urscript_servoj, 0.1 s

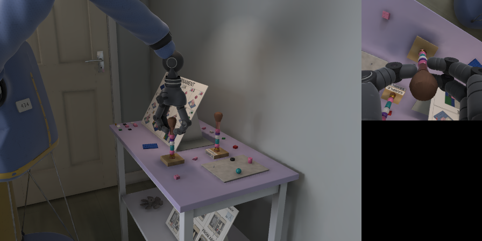R joints 133 16 -127 109 -55 31 34, 698 -13 118, -1 0 -100, -83 56 0, 13, tips 0 -19 159, 15 17 160, -15 17 160. Torso joints 454. Base. Camera 821 -1088 508, -8 95 -30, 100 9 0
servoj([2.3157, 0.2742, -2.2107, 1.9111, -0.9635, 0.5477, 0.5974])
rq_move(233)
set_thumb([0.000, -0.019, 0.159])
set_index([0.015, 0.017, 0.160])
set_middle([-0.015, 0.017, 0.160])
set_torso([0.454])
set_base([0.000, 0.000, 0.0000])

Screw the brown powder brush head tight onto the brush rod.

servoj([2.3463, 0.2546, -2.2573, 1.9136, -0.9003, 0.5656, 0.1791])
rq_move(232)
set_index([0.015, 0.018, 0.160])
set_middle([-0.015, 0.018, 0.160])
